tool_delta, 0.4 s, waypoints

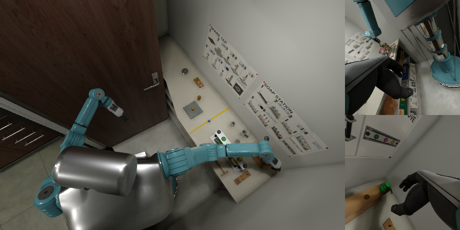R 548 1131 103, 2 100 -2, 82 -3 -56, 53, tips 15 13 124, 24 80 125, 6 80 125. L -351 1098 391, 3 100 -2, -88 3 48, 45, tips 16 -17 125, 24 -76 126, 6 -77 126. Base. Camera 2169, -2 94 34, 100 2 0

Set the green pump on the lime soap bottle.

R544523507500501493501t500500500i500501500m500500500 L500500500500500500499t500500500i500500500m500500500 B500500500
